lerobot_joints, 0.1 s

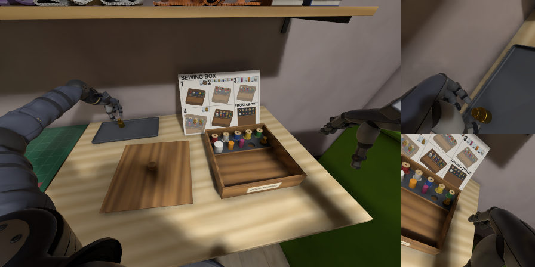R joints -22 130 32 118 105 -44 33, 494 -225 1036, 0 0 -100, 94 34 0, 96, tips 15 -12 123, 21 106 124, 4 106 125, -13 107 122, -28 104 102. L joints 77 75 -75 57 94 -54 -13, 564 656 874, -1 0 -100, -99 -14 1, 19, tips 15 -23 125, 16 -70 125, 6 -44 74, -10 -40 66, -21 -40 59. Torso joints 592. Base. Head 20 42. Camera 129 29 1311, 70 25 -67, 34 -94 0
{"right_j1.pos": -21.9, "right_j2.pos": 130.1, "right_j3.pos": 32.3, "right_j4.pos": 118.3, "right_j5.pos": 105.0, "right_j6.pos": -44.1, "right_j7.pos": 33.3, "right_grip.pos": 100, "right_thumb_x.pos": 14.9, "right_thumb_y.pos": -12.0, "right_thumb_z.pos": 123.1, "right_index_x.pos": 21.1, "right_index_y.pos": 105.6, "right_index_z.pos": 124.2, "right_middle_x.pos": 3.9, "right_middle_y.pos": 106.3, "right_middle_z.pos": 125.3, "right_ring_x.pos": -12.5, "right_ring_y.pos": 106.7, "right_ring_z.pos": 121.6, "right_little_x.pos": -28.2, "right_little_y.pos": 104.4, "right_little_z.pos": 102.2, "left_j1.pos": 76.6, "left_j2.pos": 75.0, "left_j3.pos": -75.1, "left_j4.pos": 56.9, "left_j5.pos": 93.6, "left_j6.pos": -53.9, "left_j7.pos": -13.0, "left_grip.pos": 19, "left_thumb_x.pos": 15.1, "left_thumb_y.pos": -23.3, "left_thumb_z.pos": 124.6, "left_index_x.pos": 15.5, "left_index_y.pos": -70.4, "left_index_z.pos": 125.4, "left_middle_x.pos": 6.2, "left_middle_y.pos": -43.5, "left_middle_z.pos": 74.4, "left_ring_x.pos": -9.6, "left_ring_y.pos": -40.4, "left_ring_z.pos": 65.8, "left_little_x.pos": -21.0, "left_little_y.pos": -39.6, "left_little_z.pos": 59.2, "t1.pos": 592.2, "forward.pos": 0.0, "left.pos": 0.0, "turn_left.pos": 0.0, "pan.pos": 19.9, "tilt.pos": 41.9}

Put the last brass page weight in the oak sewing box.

{"right_j1.pos": -21.9, "right_j2.pos": 130.1, "right_j3.pos": 32.3, "right_j4.pos": 118.3, "right_j5.pos": 105.0, "right_j6.pos": -44.1, "right_j7.pos": 33.3, "right_grip.pos": 100, "right_thumb_x.pos": 14.9, "right_thumb_y.pos": -12.0, "right_thumb_z.pos": 123.1, "right_index_x.pos": 21.1, "right_index_y.pos": 105.6, "right_index_z.pos": 124.2, "right_middle_x.pos": 3.9, "right_middle_y.pos": 106.3, "right_middle_z.pos": 125.3, "right_ring_x.pos": -12.6, "right_ring_y.pos": 106.7, "right_ring_z.pos": 121.6, "right_little_x.pos": -28.2, "right_little_y.pos": 104.3, "right_little_z.pos": 102.2, "left_j1.pos": 75.1, "left_j2.pos": 74.8, "left_j3.pos": -75.2, "left_j4.pos": 56.8, "left_j5.pos": 94.2, "left_j6.pos": -52.3, "left_j7.pos": -13.2, "left_grip.pos": 19, "left_thumb_x.pos": 14.7, "left_thumb_y.pos": -23.9, "left_thumb_z.pos": 124.6, "left_index_x.pos": 15.3, "left_index_y.pos": -69.7, "left_index_z.pos": 125.3, "left_middle_x.pos": 6.1, "left_middle_y.pos": -43.6, "left_middle_z.pos": 74.0, "left_ring_x.pos": -9.7, "left_ring_y.pos": -40.4, "left_ring_z.pos": 65.8, "left_little_x.pos": -20.8, "left_little_y.pos": -39.5, "left_little_z.pos": 59.2, "t1.pos": 592.2, "forward.pos": 0.0, "left.pos": 0.0, "turn_left.pos": 0.0, "pan.pos": 19.9, "tilt.pos": 42.0}
